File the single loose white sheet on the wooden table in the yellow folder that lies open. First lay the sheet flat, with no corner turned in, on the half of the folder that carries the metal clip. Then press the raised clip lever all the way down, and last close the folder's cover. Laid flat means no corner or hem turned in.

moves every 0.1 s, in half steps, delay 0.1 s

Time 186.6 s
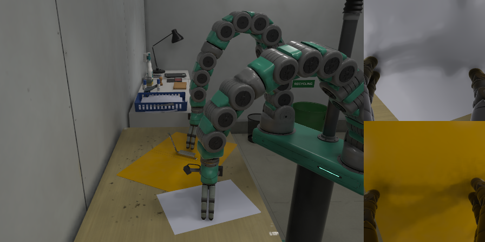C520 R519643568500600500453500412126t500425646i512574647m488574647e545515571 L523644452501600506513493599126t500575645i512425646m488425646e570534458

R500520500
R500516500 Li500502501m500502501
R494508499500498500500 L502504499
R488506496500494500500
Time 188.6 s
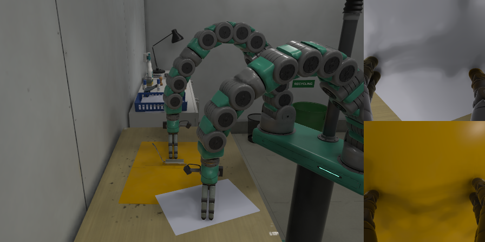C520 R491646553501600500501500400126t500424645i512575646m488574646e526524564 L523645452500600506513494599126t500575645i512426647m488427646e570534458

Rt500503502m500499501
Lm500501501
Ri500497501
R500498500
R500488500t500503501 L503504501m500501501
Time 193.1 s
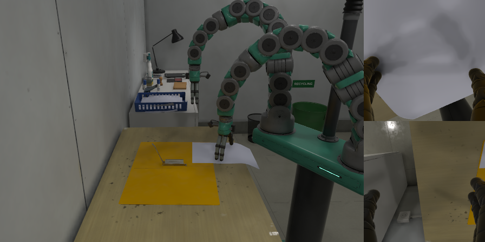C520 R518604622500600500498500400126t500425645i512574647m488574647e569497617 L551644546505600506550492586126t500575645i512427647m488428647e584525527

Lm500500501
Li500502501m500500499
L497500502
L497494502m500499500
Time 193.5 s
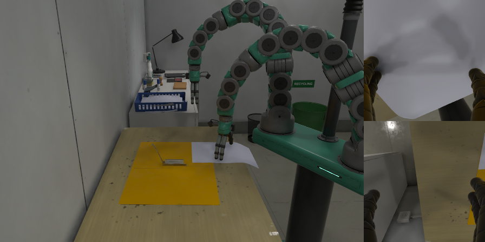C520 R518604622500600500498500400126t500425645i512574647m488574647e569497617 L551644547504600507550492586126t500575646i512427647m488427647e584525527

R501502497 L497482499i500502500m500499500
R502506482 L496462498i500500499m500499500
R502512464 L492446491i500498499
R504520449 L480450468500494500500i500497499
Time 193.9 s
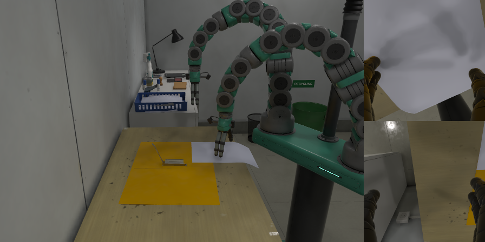C520 R518604620500600500498500400126t500425645i512574647m488574647e569497616 L550640547504600507550491586126t500575646i512429647m488427647e585522526

R504524436 L465462442498486501500
R504528422 L451482422497482499500
R509532411 L443496411496480501500
R509536404 L438502404496480501500
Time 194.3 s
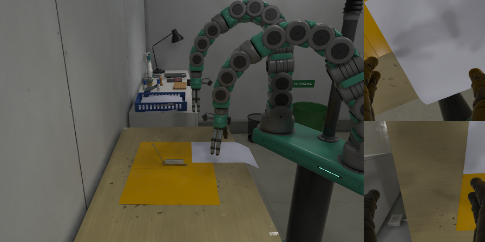C520 R519611605500600501498501400126t500425645i512574647m488574647e566497607 L542632534504600507541492591126t500575646i512426647m488426647e584518518

R507536401e479510427 L438502404497480502500
R510536398e479512424 L440504403497480502500
R509538397e480516426 L440504403496480501500
R509538397e479518427 L438500404494480502500
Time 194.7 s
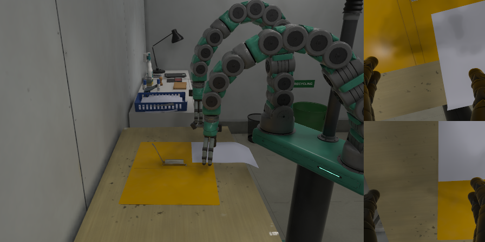C520 R521618583500600501498501400126t500425645i512574647m488574647e562500591 L529633513502600505527495596126t500575646i512426647m488426647e576521505

R507538398e479520424 L441500404494480502500
R507538401e479522424 L441504404497480502500
R507540405497500499500e480524426 L440504406497480502500
R508548419 L448508414497480502500
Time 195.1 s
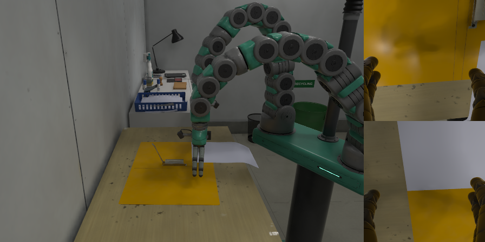C520 R523625565500600501498501400126t500425645i512574647m488574647e558504574 L518633495501600503515497599126t500575646i512426646m488426647e568526492

R505554441 L453516428495482503500
R505556465 L468534450
R502554482 L480542470498496501500
R500542493 L491540487
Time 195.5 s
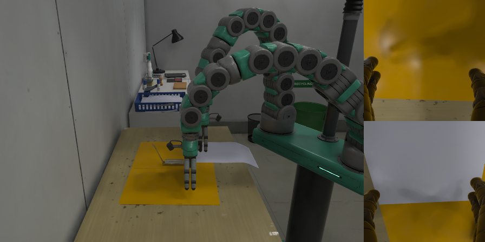C520 R524638551500600501498501400126t500425645i512574647m488574647e552511561 L508638479501600500503500600126t500575646i512426646m488426647e561533483

R501530497 L498534497
R500516500 L501520502
hold
hold
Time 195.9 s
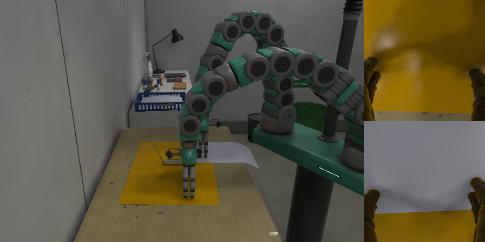C520 R524643550500600500498500400126t500425645i512574647m488574647e548516559 L507644478500600500502500600126t500575646i512426646m488426647e559537482

hold
R500508500 L500506500
R500516500 L500514500
R500516500 L500516500
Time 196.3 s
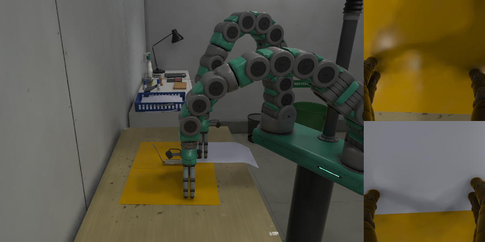C520 R524645550500600500498500400126t500425645i512574647m488574647e548516560 L507644478500600500503500600126t500575646i512426646m488426647e559538482

R500510500 L500512500
R494508499
R487508499
R478508500
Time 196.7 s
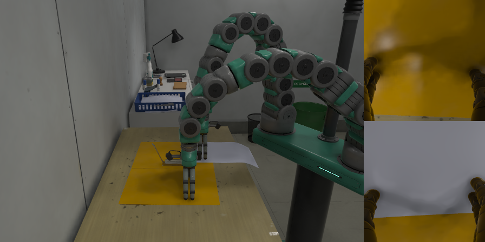C520 R524646550500600499498499400126t500425645i512574647m488574647e547517560 L507646478500600500503500600126t500575645i512426646m488426646e558539482

R472508502t500500501m500500499
R464508501 Li500501501
R457508501i500500499
R447508500m500501500
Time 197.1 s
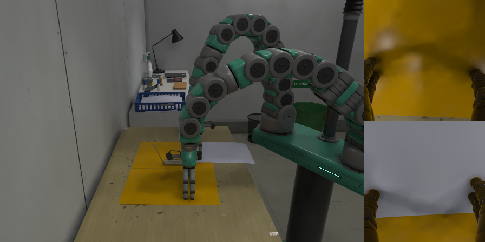C520 R517646550501600500498500400126t500424646i512573647m488573646e543518560 L507646478500600500503500600126t500575645i512426646m488426647e558539482

R438508502
R435508501
R432508501i500502500
R430508500t500501500
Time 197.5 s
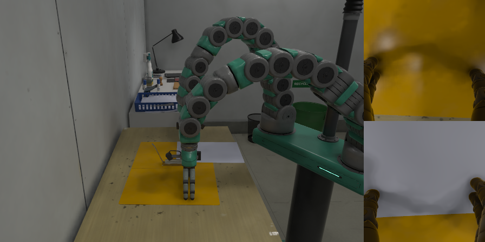C520 R507646550501600500498500400126t500424646i512573646m488574646e535521561 L507646478500600500503500600126t500576645i512426647m488426647e558539482

R432508501t500502500
R430508500 Lt500499500i500501500
R431508502t500501500m500499501
R431508502499502503500t500501500m500498501 Lt500499501
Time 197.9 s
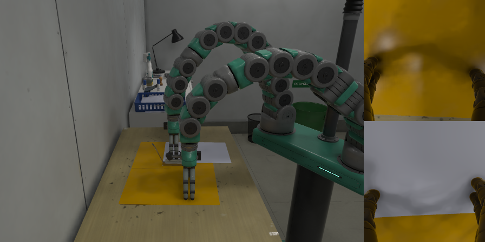C520 R490646550501600500498500400126t500425645i512574646m488576646e526524562 L507646478500600500503500600126t500575645i512426647m488426647e558539482

R432508501
R432508501
R441508502m500497501
R448508502 L500506500500500500500
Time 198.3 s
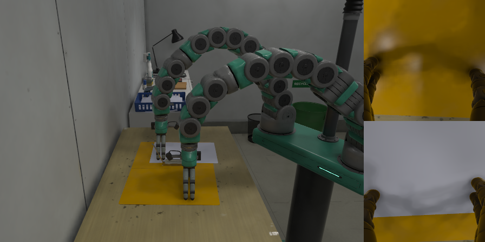C520 R477646550500600500497500400126t500425645i512575646m488576646e518528562 L507646478500600500502500600126t500575646i512426646m488426647e558539482

R456508499 Lt500498500
R463508499t500501501
R471508500m500496501
R486508500i500500501
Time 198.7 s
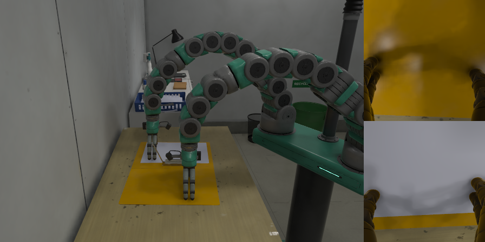C520 R468646550500600500497500400126t500425645i512574646m488575646e513532562 L507646478500600500503500600126t500575645i512426646m488426646e558539482

R496508501500500500500m500497502
Rt500501501
hold
Lm500501501
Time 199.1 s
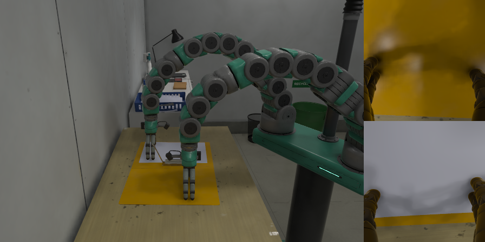C520 R467645550500600500497500400126t500425646i512574647m488574647e511533562 L507646478500600500503500600126t500575645i512426646m488426646e558539482

R499508498i500500499 Li500502501
R499494498m500498500 Lt500498502
R499476496
R496456483m500500499
R490446468t500500499m500502499 Lt500498501m500501500
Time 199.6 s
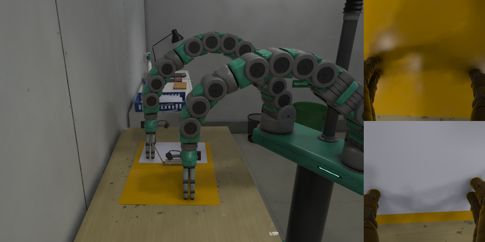C520 R466643550500600500497500400126t500425646i512574647m488571648e512531562 L507646478500600500502500600126t500575646i512426647m488426647e558539482

R487446453t500499499
R488450447 Lt500498500
R510458459m500501500 Lm500501500
R531464478
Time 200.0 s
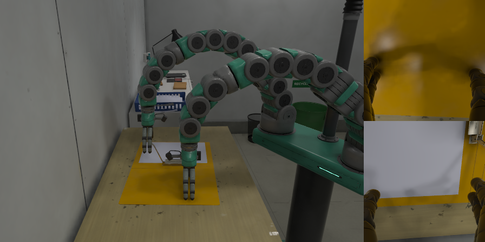C520 R464632541500600500497500400126t500425645i512574646m488573647e514526556 L507646478500600500502500600126t500575646i512426647m488426647e558539482

R546472490 Lm500501500
R554478494
R559490498
R558496499 L500506500
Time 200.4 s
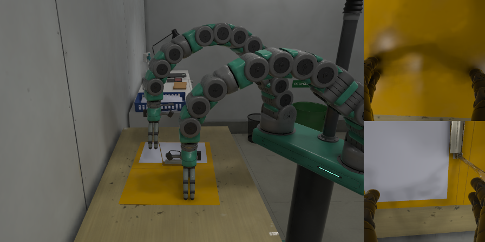C520 R473626538500600500497500400126t500425645i512574647m488574647e522519555 L507646478500600500503500600126t500575645i512426647m488426646e558539482

R558506499
R555514499e533490492
R555524499
R549530500
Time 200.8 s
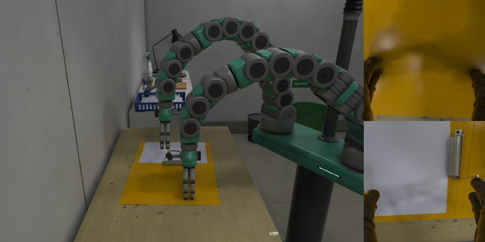C520 R485627538500600500497500400126t500425645i512574647m488574647e530515554 L507646478500600500503500600126t500575645i512426647m488426646e558539482

R540536499
R536540499
R523536498 Lt500497501
R519532499 Lm500502501
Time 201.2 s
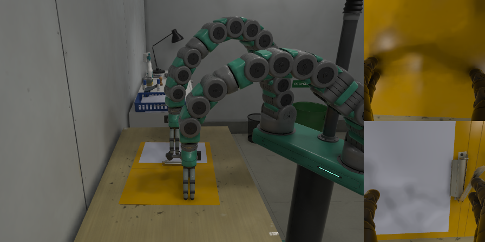C520 R493633538500600500497500400126t500425645i512574646m488574647e534517553 L507646478500600500503500600126t500575645i512426647m488426646e558539482

R512528499
R506524498
R502522499
R503518501
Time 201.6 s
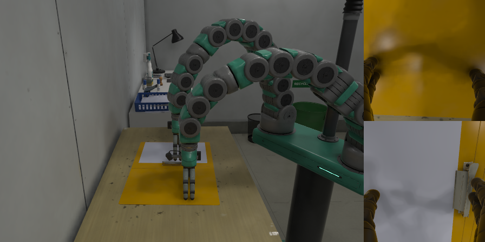C520 R497641538500600500497500400126t500425645i512574646m488574647e533520552 L507646478500600500503500600126t500575645i512426647m488426646e558539482

R503510501
Lt500497502
hold
Ri500499501 Lm500502502
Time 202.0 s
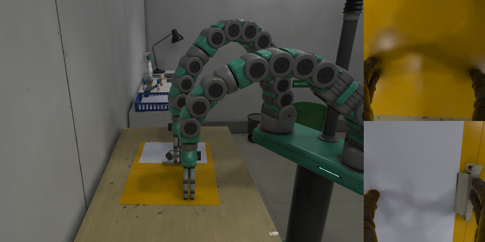C520 R497642538500600499497499400126t500425645i512575646m488575646e532521553 L507646478500600500503500600126t500575645i512426647m488426646e558539482

R500502500
R500484500 L500508500m500502501
R502460499 L502508499
R509436499499498498500 L512508499t500498501
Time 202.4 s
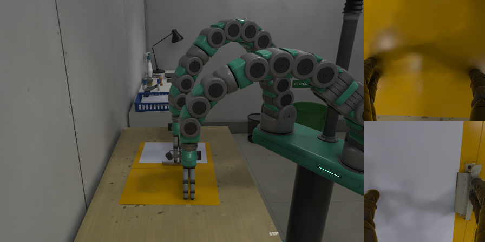C520 R497641538500600499497499400126t500425645i512574647m488574647e532521553 L507646478500600500502500600126t500575646i512426647m488426647e558539482

R516420499490498500500 L522508500500498500500
R531412496473496499500 L534508501
R549408493460494498500 L543508502500496500500
R559408491452492497500 L552508501t500497500
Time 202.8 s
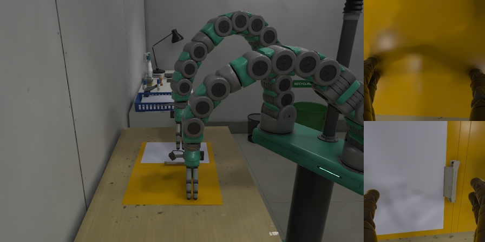C520 R501625537500599490499490401126t500425645i512574647m488574647e541510562 L511646478499600500502500600126t500575646i512426647m488426647e561537482

R562408488449492496500 L560508500501496497500
R559410491449492496500 L566508501501496497500
R556414490452492497500 L569508501502494499500e538480491
R552424491456492496500 L573508500502494499500t500498501e539480490
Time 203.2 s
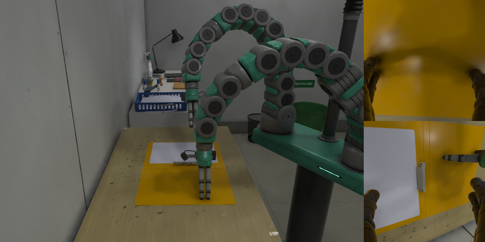C520 R512608534502592460503460408126t500425645i512574647m488574647e553505594 L520646478499600500499500600126t500575645i512426646m488425647e567532482

R545438491462494497500 L569508501e537482494
R535450495469494497500 L572508502501496497500i500503501m500503501e537484497
R527462496479496498500 L569508501501494497500e535484495
R513480498489498498500 L569508501501494497500m500503501
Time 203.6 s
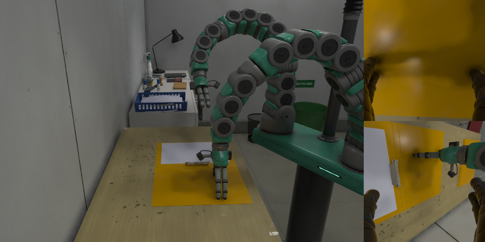C520 R523592532505575434507434425126t500425645i512574647m488574647e562510614 L536646479499600500496500600126t500575645i512426646m488425646e576527481

R502494499494500499500 L566508501501494497500m500503501
L559508501
L547508501502496499500
R500500500 L540508502t500497502
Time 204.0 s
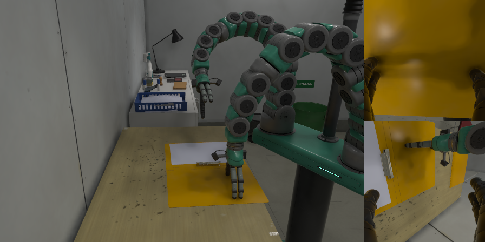C520 R525589531506571430507430429126t500425645i512574647m488574647e564512618 L548646479499600499492501600126t500575645i512426647m488426647e583523482

L533508502
L520508501
hold
hold
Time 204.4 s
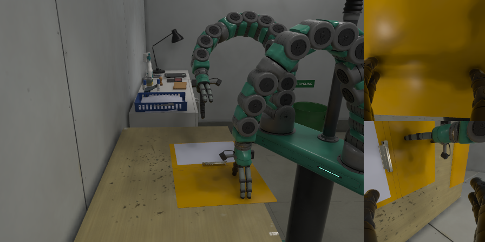C520 R525589531506571430507430429126t500425645i512574647m488574647e564512618 L555646479500600500491500600126t500575646i512426647m488426647e587522482

hold
R497500499 L504486499
R496500501 L508466497502500499500
L515452487513500501500t500499500i500500501m500501500
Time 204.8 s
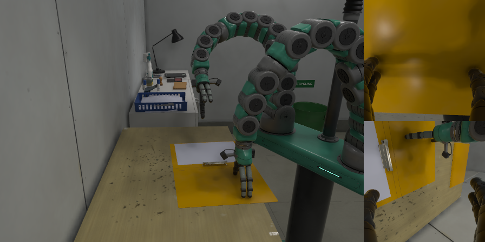C520 R525589531506571430507430429126t500425645i512574647m488574647e564512618 L555644479500600500491500600126t500574646i512427647m488428647e588521482

L527450476526500502500t500501499i500499499m500499499
L541456464541498503500t500502499i500499499m500498499
L551464455551500504500
L560466449557500505500i500499500
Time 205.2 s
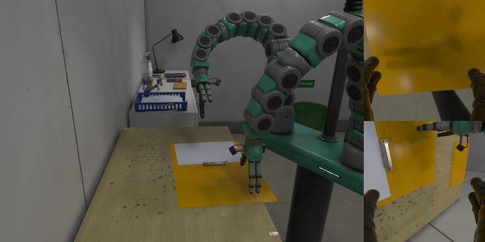C520 R524589531506571430507429429126t500425645i512574647m488574647e563512618 L562634474497598522491478597126t500574646i512427647m488427647e599515462

L561466448558500503500
L559472452556500503500e607576341
L550482456551500504500e591584371
L538506467538500503500
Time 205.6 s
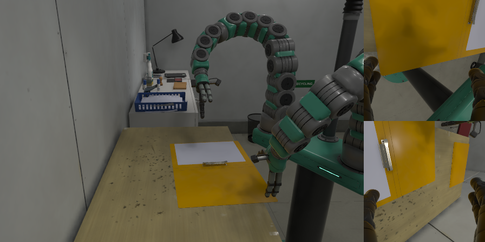C520 R524589532506571430507429429126t500425645i512574647m488574647e563512618 L574627465493581558492441581126t500575646i512426647m488427646e623525425

L528532478524502500500
L516552489512502499500
L504562495
L500556510
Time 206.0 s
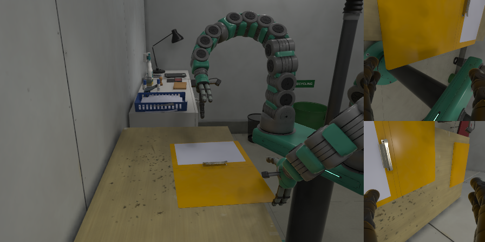C520 R524589532506571430507430429126t500425645i512574647m488574647e563512618 L579634461493570571494429570126t500575646i512426647m488427646e631540411

L498544526499500498500
L496524539
L494506548
L496486544
